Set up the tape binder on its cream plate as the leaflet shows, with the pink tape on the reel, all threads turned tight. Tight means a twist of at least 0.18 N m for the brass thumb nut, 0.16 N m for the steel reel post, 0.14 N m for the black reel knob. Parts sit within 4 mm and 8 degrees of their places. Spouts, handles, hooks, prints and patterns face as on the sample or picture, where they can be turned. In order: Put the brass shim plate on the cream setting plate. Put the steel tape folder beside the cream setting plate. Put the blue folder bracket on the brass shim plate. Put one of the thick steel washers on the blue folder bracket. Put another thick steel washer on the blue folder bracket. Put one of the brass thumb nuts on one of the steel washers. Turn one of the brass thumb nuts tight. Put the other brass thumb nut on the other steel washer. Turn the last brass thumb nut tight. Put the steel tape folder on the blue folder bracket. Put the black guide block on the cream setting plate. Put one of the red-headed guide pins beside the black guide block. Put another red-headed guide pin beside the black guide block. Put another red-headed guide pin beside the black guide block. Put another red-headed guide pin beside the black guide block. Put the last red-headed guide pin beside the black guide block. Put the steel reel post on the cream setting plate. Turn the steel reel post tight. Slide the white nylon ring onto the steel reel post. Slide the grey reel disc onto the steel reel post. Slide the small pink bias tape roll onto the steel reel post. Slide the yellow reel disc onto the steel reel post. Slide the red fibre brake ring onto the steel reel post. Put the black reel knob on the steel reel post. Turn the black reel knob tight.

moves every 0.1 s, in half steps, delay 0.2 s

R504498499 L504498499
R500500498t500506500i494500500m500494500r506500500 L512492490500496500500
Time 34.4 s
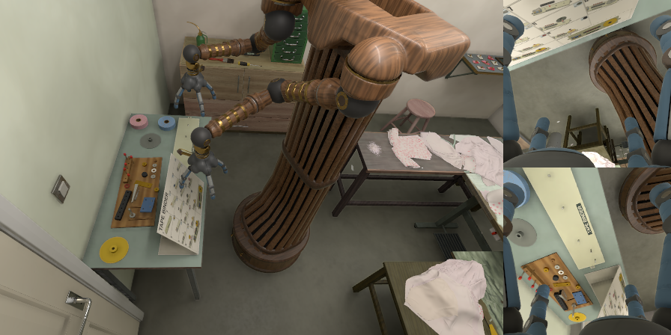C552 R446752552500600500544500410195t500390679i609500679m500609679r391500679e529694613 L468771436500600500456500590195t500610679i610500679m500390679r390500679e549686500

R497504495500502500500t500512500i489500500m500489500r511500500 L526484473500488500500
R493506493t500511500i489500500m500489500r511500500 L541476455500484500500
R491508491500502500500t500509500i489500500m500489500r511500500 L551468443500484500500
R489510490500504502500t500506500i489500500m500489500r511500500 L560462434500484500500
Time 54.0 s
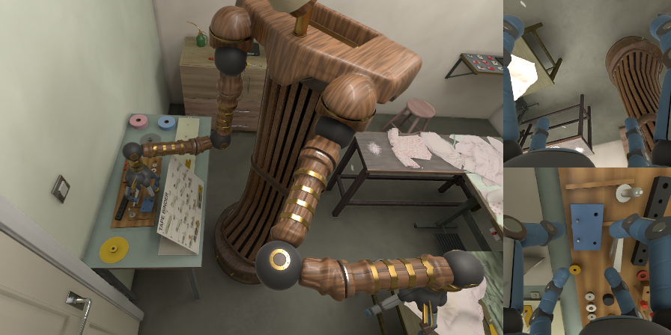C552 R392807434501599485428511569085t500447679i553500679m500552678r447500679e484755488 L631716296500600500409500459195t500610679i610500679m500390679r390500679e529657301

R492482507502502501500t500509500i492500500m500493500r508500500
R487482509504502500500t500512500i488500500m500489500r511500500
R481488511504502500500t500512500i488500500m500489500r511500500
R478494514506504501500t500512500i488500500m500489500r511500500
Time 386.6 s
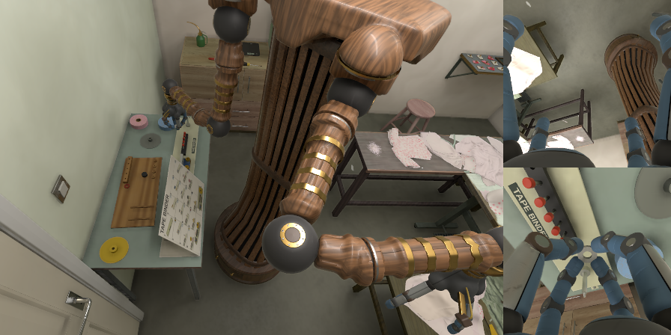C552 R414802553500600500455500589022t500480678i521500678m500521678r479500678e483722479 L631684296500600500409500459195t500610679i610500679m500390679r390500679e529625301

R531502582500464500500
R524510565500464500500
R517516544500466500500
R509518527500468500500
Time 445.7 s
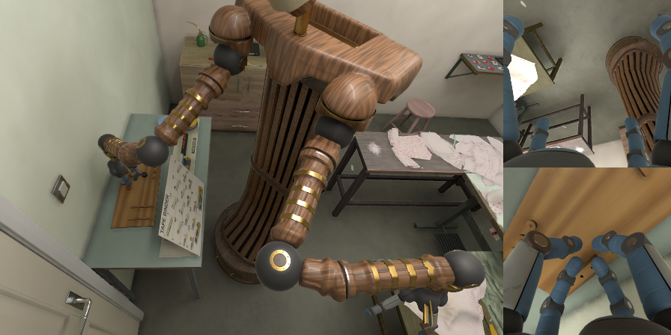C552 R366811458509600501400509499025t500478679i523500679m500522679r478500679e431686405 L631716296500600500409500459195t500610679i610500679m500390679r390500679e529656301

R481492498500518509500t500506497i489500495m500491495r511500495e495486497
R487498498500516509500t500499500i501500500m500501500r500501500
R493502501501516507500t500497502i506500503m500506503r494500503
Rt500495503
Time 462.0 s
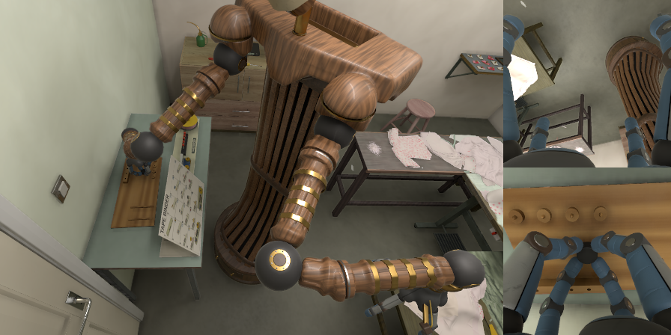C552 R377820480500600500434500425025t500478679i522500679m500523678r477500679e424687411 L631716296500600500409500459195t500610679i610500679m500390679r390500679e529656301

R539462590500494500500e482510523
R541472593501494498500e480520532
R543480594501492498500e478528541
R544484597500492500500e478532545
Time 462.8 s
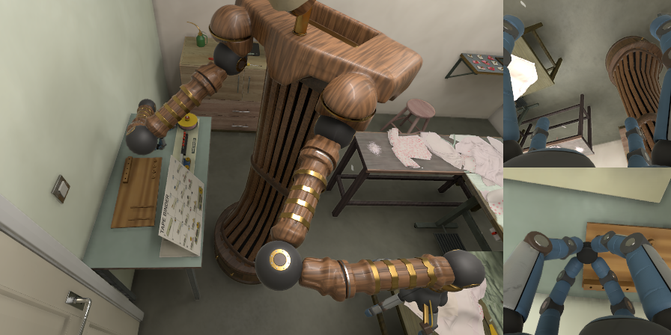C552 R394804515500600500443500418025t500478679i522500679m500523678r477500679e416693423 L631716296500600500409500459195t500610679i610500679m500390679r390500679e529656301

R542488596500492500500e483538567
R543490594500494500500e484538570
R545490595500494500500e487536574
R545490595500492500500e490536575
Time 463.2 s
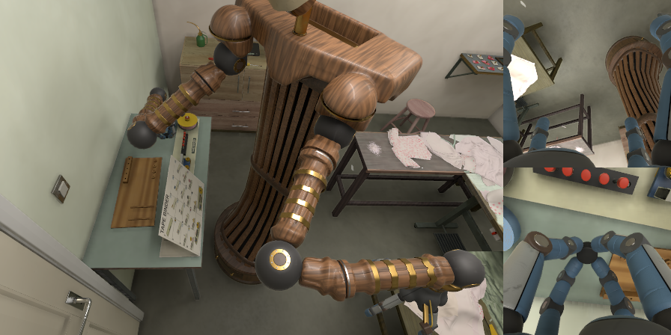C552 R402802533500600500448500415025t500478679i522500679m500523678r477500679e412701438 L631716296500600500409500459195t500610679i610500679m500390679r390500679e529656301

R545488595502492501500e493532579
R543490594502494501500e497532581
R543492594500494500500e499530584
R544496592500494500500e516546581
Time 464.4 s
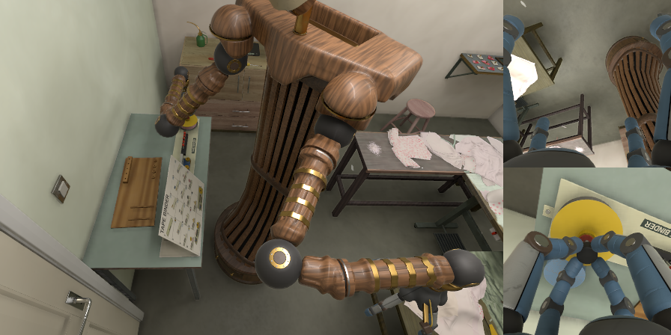C552 R425802583501600500462500408025t500478679i522500679m500523678r477500679e424730480 L631716296500600500409500459195t500610679i610500679m500390679r390500679e528656301

hold
R501504503
R501508503
R502508501
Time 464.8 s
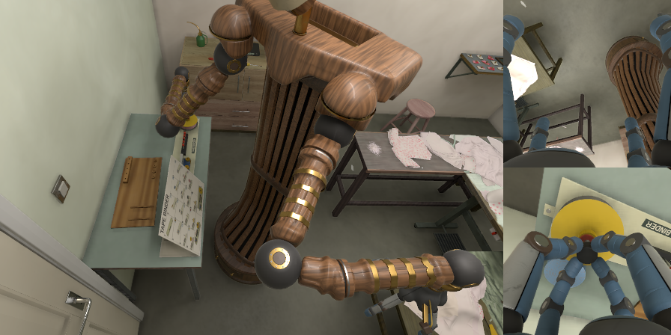C552 R425802583500600500462500407025t500478679i522500679m500523678r477500679e424730480 L631716296500600500409500459195t500610679i610500679m500390679r390500679e528656301

R502508501
R502510501
R502510501
R500510500
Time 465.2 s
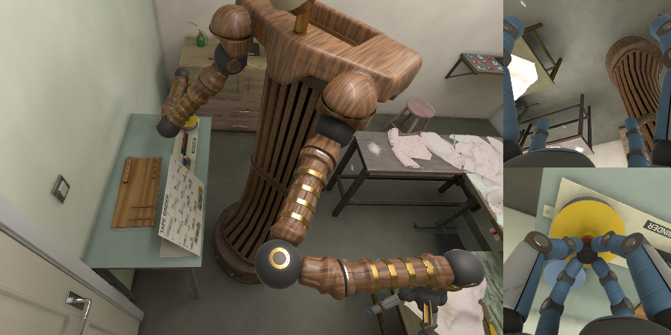C552 R425804583500600500462500407025t500478679i522500679m500523678r477500679e425731480 L631716296500600500409500459195t500610679i610500679m500390679r390500679e528656301

R502508501e514512498
R502504501e514512498
hold
hold
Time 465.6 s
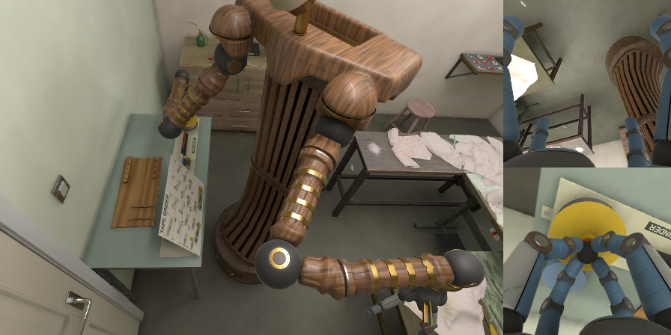C552 R425806583500600500462500407025t500479679i522500679m500523678r478500678e427732480 L631716296500600500409500459195t500610679i610500679m500390679r390500679e528656301

R501500503500546500500t500509495i486501493r514499493
R501500503500592500500e432446503
R501502503500606500500t500510495i485501492m499486493
R501502503500608500500e427430513
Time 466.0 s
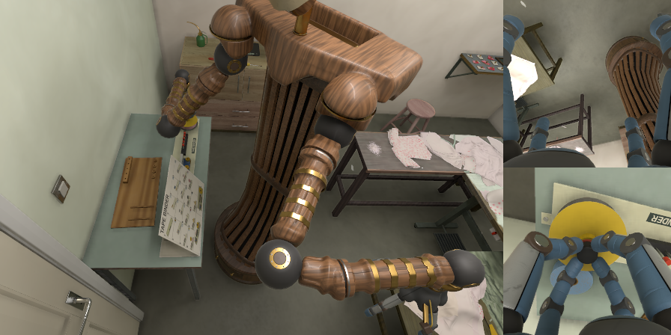C552 R425806583500600500450500414025t500479679i522499679m501523678r478500678e425731480 L631716296500600500409500459195t500610679i610500679m500390679r390500679e528656301

R501500503500610500500
R501500503498610499500m498486493e439430521
R501500503498608499500e443430526
R501502503499608497500e449430527
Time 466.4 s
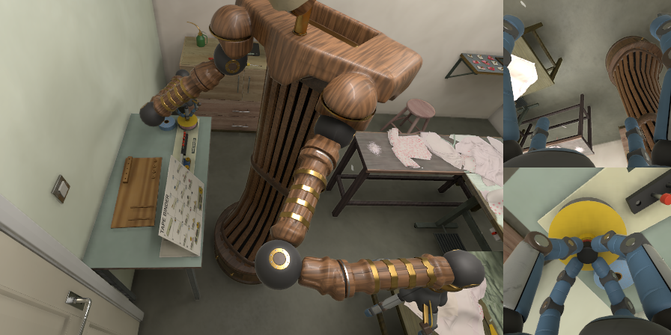C552 R425806583499600500401499489024t500479678i522499679m501523678r478500678e409716483 L631716296500600500409500459195t500610679i610500679m500390679r390500679e529656301

R501500503501608498500e455430529
R501500503501608498500
R501502503500608500500e465436536
R501500503500608500500
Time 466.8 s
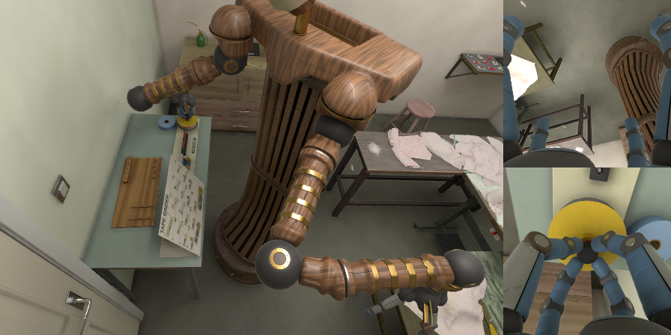C552 R425806583500600500424500565024t500479679i522499679m500523678r478500678e398701490 L631716296500600500409500459195t500610679i610500679m500390679r390500679e529656301

R503500504498608499500e474436541
R503502504498608499500e478436545
R503502504500606500500
R503500504501604498500e485444540
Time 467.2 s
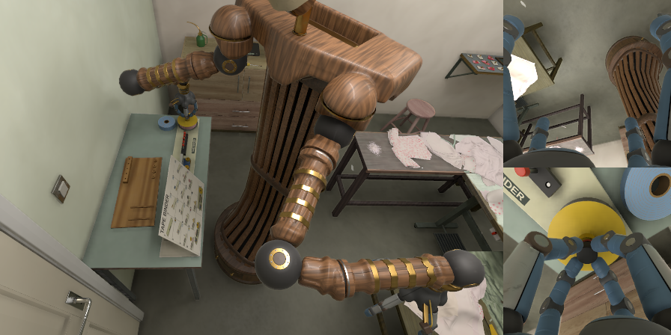C552 R425806583500600500487500599024t500479679i522499679m500522678r478500678e391687498 L631716296500600500409500459195t500610679i610500679m500390679r390500679e529656301

R503500504501604498500i485502493m499487494
R504502502500602500500e492448543
R504502502500602500500
R504502502500602500500e499452544
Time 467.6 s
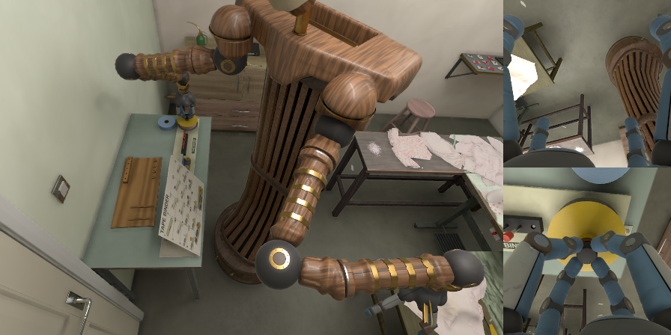C552 R425806583500600500570500572024t500479679i522499679m500522678r478500678e388675508 L631716296500600500409500459195t500610679i610500679m500390679r390500679e529656301

R504502502500602500500
R504502502500602500500e504454546
R504502502500602500500
R502502501498602499500e510460547
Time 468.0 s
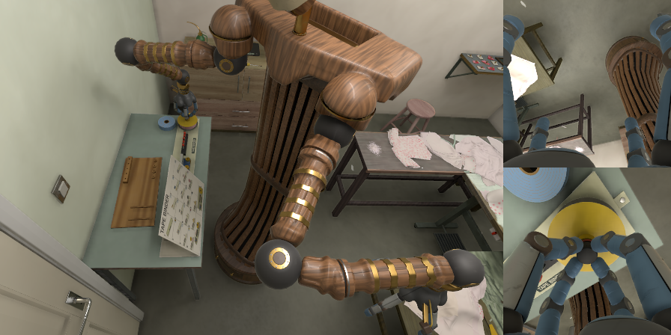C552 R425806583500600500600500501024t500479679i521500679m500523678r478500678e388664518 L631716296500600500409500459195t500610679i610500679m500390679r390500679e529656301

R502502501498602499500e512458548
R504502502500602500500
R502502501500602500500e514464540
R502502501500598500500e512478530
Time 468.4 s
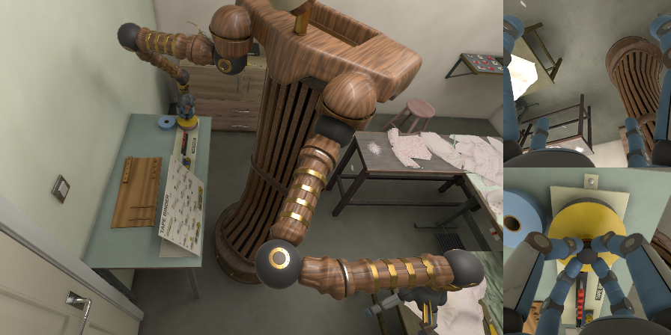C552 R425806583500600500571500430024t500479679i521500679m499523679r477500678e390655529 L631716296500600500409500459195t500610679i610500679m500390679r390500679e528656301

R502502501500594500500t500507496i489501494m500490495r510499495e503492508
R502502501500592500500t500502499i497500499m500497499r503500499e500500500
R500502500500588500500t500499500i501500500m500501500r499500500e498506495
R502502501500526500500t500498500i501500500r499500500
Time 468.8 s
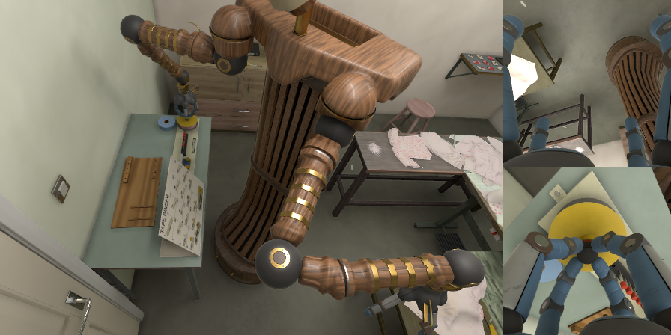C552 R425806583500600500505500400025t500479678i522500679m500523679r477500678e392650536 L631716297500600500409500459195t500610679i610500679m500390679r390500679e528657301

R502502501500446500500t500498500i501500500m499502500r498499500
R502502501500404500500t500497500i502500500m499502500r497499500e482540449
R503500499500394500500t500494500i507500499m500506500r493500500
R503498499500396500500m501505500r495500500e486540447
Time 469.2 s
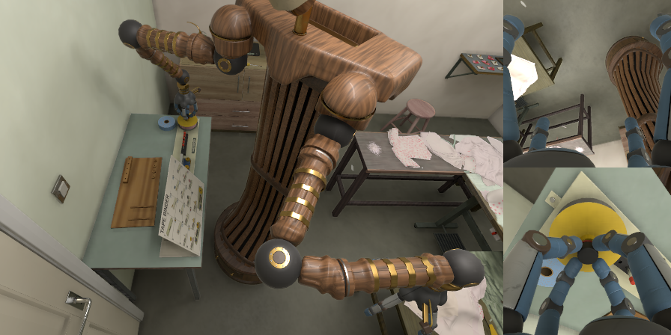C552 R425807583500600500497500400029t500477679i524500680m499525679r476500679e391653532 L631716297500600500409500459195t500610679i610500679m500390679r390500679e528656301

R503500499500396500500t500496500i505500499m501503500
R504500502499396502500i502500500e493544450
R504500502499398502500
R504498502501398503500e499544453
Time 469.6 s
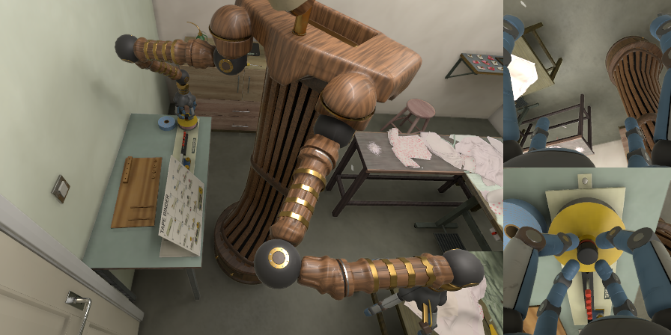C552 R425807583501600500570499428040t500471679i530500679m500530679r470500679e388662521 L630716296500600500409500459195t500610679i610500679m500390679r390500679e528657301

R503500499502398501500
R502500501500398500500e502546450
R502500501500396500500
R502500501499396502500e510552456
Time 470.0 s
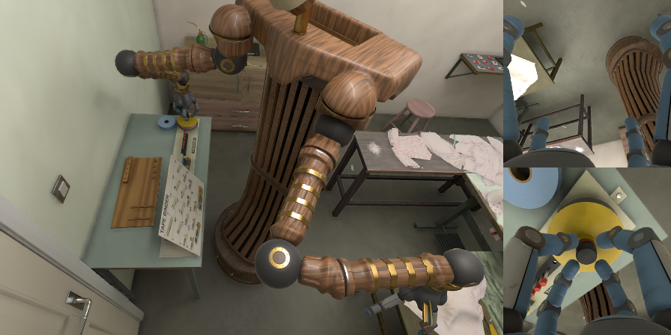C552 R425807583500600500600500510040t500470679i530500679m500530679r470500679e388673510 L631716297500600500409500459195t500610679i610500679m500390679r390500679e528656301

R503500499499398502500
R504500500500398500500e516552457
R504500502500396500500
R502500501499392502500e527562458
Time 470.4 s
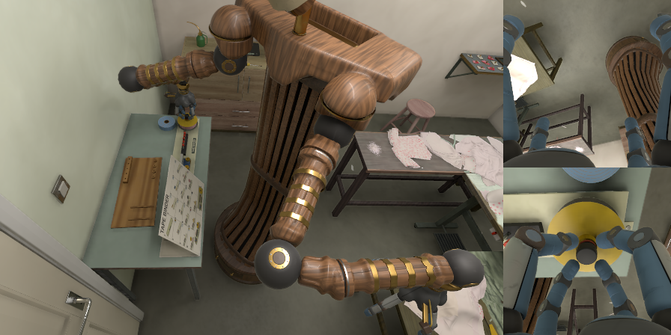C552 R425807583500600500563500578040t500470679i530500679m500530679r470500679e390685500 L631716296500600500409500459195t500610679i610500679m500390679r390500679e528656301

R502502501499392502500
R502502501499392502500e534562461
R502502501499392502500
R504500502499392502500e544564464
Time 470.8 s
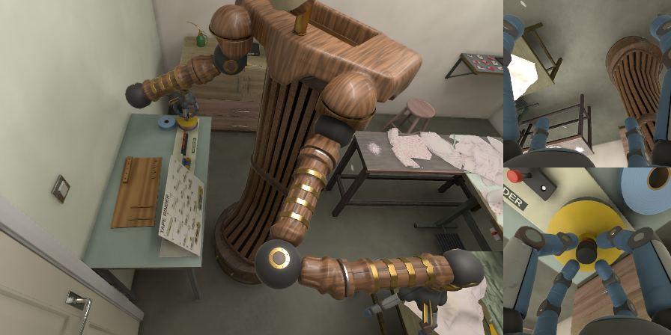C552 R425807583501600500485500599040t500470679i530500679m500530679r470500679e396699491 L631716296500600500409500459195t500610679i610500679m500390679r390500679e529656301

R504500502502392501500
R502500501501392503500e554564471
R503502499499392502500
R502502501500394500500e564564482
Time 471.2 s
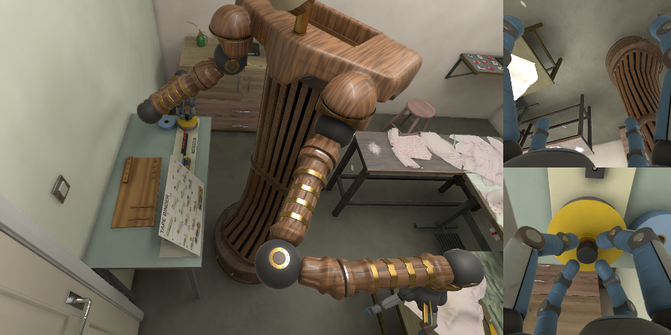C552 R425807583501600500416500555040t500470679i530500679m500530679r470500679e407714484 L631716296500600500409500459195t500610679i610500679m500390679r390500679e529656301

R504502502500394500500
R502500501499392502500e573560491
R502500501499392502500
R501500503499392502500t500503500i497500500m500496500r503500500e581556503
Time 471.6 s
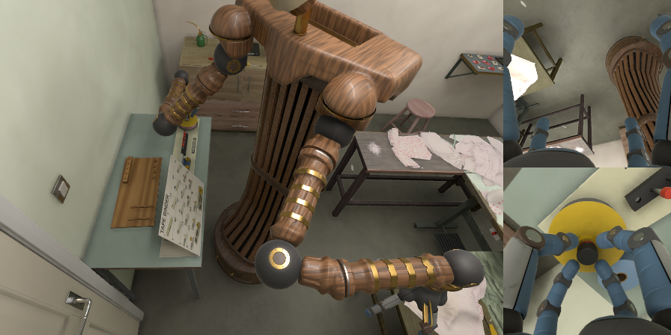C552 R425807583501600500401501486040t500470679i530500679m500530679r470500679e421728480 L631716296500600500409500459195t500610679i610500679m500390679r390500679e529656301

R503500504499392502500t500505500i491500500m500495500r505500500
R502500501499404502500i495500500m500495500e579544512
R504500502499444502500t500505500i494500500m500494500r505500500
R502500501499482502500t500505500i495500500m500494500r505500500
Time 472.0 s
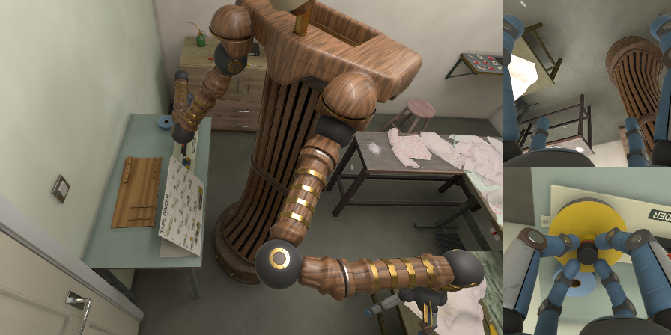C552 R425807583501600500453501412033t500474679i526500679m500527679r473500679e440741481 L631716296500600500409500459195t500610679i610500679m500390679r390500679e528656301

Rt500501500i498500500m500498500r501500500
Rt500503498i494500497m500494497r505500497
R501502503500512500500t500507496i489500494m500489494r511500494
R501500503500552500500t500510495i486500492m500486492r514500493e453476491
